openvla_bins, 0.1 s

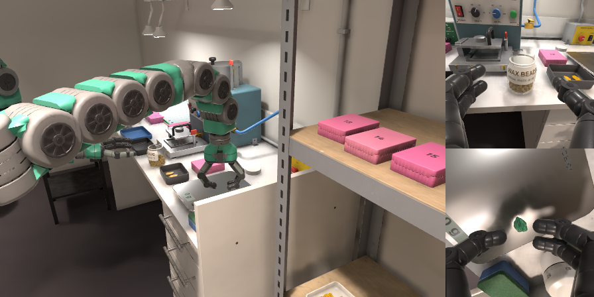R -2 116 1018, 4 92 39, 100 -3 -3, 29, tips 0 -24 129, 12 23 130, -12 23 131. L -328 -1 1225, 93 -4 37, 36 35 -86, 86, tips 0 52 146, 12 -51 147, -12 -51 147. Camera 542, -4 -92 -39

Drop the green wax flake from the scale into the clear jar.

128 129 128 128 123 126 60 128 128 128 128 128 128 128 128 128 128 128 128 128 128 128 174 128 128 128 128 128 128 128 128 128
